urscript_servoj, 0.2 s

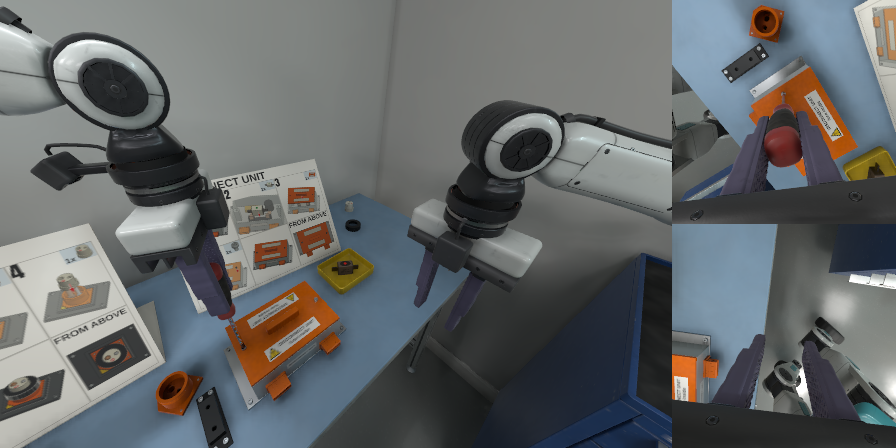R joints 99 52 -77 124 106 -103 132, 349 -201 1028, 0 0 -100, -85 -53 0, 42. L joints 140 30 -121 109 130 -77 160, 388 124 1071, 1 -2 -100, 99 12 0, 29. Torso joints 353. Base. Camera 157 -12 1340, 82 -12 -57, -14 -99 0
servoj([1.7269, 0.9147, -1.3507, 2.1656, 1.8484, -1.8000, 2.3057]) # right
rq_move(171) # right
servoj([2.4358, 0.5319, -2.1044, 1.9035, 2.2617, -1.3411, 2.7846]) # left
rq_move(198) # left
set_torso([0.353])
set_base([0.000, 0.000, 0.0000])

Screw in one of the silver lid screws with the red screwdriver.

servoj([1.7240, 0.9143, -1.3529, 2.1653, 1.8447, -1.7978, 2.3048]) # right
servoj([2.4001, 0.5446, -2.0779, 1.9075, 2.2332, -1.3514, 2.5842]) # left
rq_move(255) # left
set_torso([0.354])
set_base([0.000, 0.000, -0.0003])
